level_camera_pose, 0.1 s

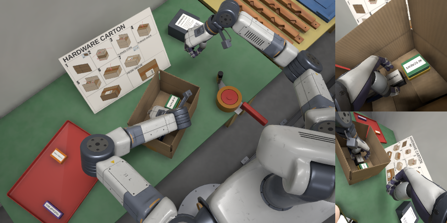R 101 992 649, 4 100 0, -99 4 -11, 0, tips 15 42 123, 22 51 126, 4 50 125, -13 51 122, -28 53 110. L -22 1171 447, 14 99 9, 89 -9 -44, 60, tips 15 -9 125, 24 -84 126, 6 -84 126, -10 -40 63, -21 -39 59. Base. Camera 2030, 0 93 38, 100 0 0
R525748412504600500401504489000t500500500i500500500m500500500r500500500l500500500 L495793362514599509589491456060t500500500i500500500m500500500r500500500l500500500 B500500500

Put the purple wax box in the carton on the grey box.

Rt501503499i500497499r500501500 L495789362514599509589491456060m500499500r500500501
